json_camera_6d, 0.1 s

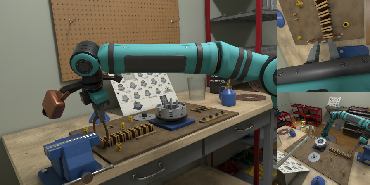R -135 79 809, 7 79 61, 57 47 -67, 24. Camera 361, -8 -98 -19
{"arm": {"position": [-0.135, 0.079, 0.809], "rotation": [0.817, -0.395, 0.420, 0.572, 0.471, -0.672], "gripper": 0.024}}

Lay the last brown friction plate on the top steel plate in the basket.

{"arm": {"position": [-0.135, 0.081, 0.811], "rotation": [0.818, -0.394, 0.420, 0.572, 0.472, -0.671], "gripper": 0.024}}
